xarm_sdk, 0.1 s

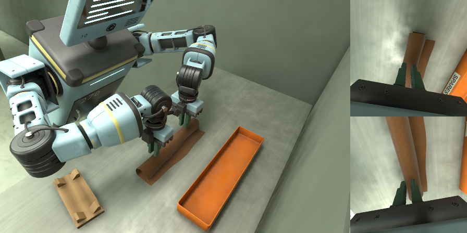R 498 -99 65, 0 -1 -100, 100 1 0, 13. L 496 83 65, 0 0 -100, 100 0 0, 13. Base. Camera 830 -510 667, -41 64 -64, 80 59 8
right.set_servo_cartesian([498.0, -99.0, 64.6, 179.9, 0.5, 90.8])
right.set_gripper_position(98)
left.set_servo_cartesian([495.6, 82.7, 64.7, 180.0, -0.2, 90.0])
left.set_gripper_position(100)
base.move(0.0, 0.0, 0.0)

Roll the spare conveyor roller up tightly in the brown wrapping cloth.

right.set_servo_cartesian([493.0, -98.8, 55.5, 180.2, 0.6, 90.6])
left.set_servo_cartesian([490.2, 82.8, 56.2, 180.2, -0.2, 90.0])
base.move(-0.1, -0.1, 0.0)
